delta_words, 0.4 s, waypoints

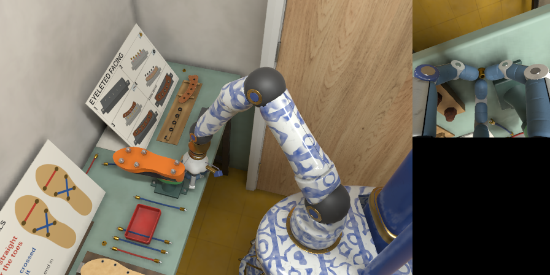R -86 1173 657, -17 98 -11, -88 -20 -44, 11, tips 0 -13 132, 12 7 133, -12 7 133. Base. Camera 1178, -2 81 58, 100 3 0

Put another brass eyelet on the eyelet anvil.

R close 11t500506500i494496500m506497500
